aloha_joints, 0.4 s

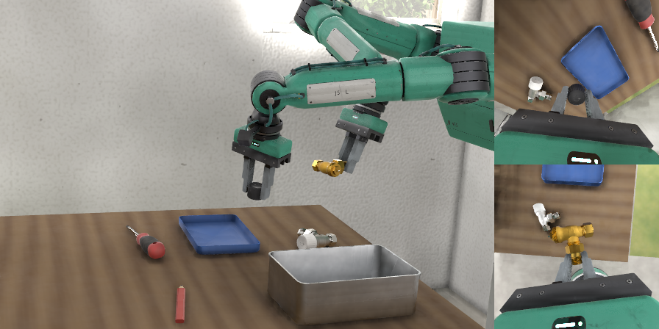R joints 106 4 -108 97 -98 71 -91, 563 104 141, 35 3 -93, 12 -99 1, 20. L joints 95 15 -110 41 119 -78 53, 805 169 120, -2 -20 -98, 52 -84 16, 33. Torso joints 637. Camera 1487 1618 558, -40 -88 -24, -91 40 6
[1.663, 0.265, -1.927, 0.714, 2.073, -1.367, 0.924, 0.30, 1.847, 0.065, -1.886, 1.701, -1.713, 1.231, -1.586, 0.18, 0.637]

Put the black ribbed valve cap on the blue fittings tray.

[1.568, 0.116, -1.973, 0.509, 1.923, -1.320, 0.397, 0.22, 1.847, 0.065, -1.887, 1.706, -1.720, 1.230, -1.578, 0.00, 0.637]
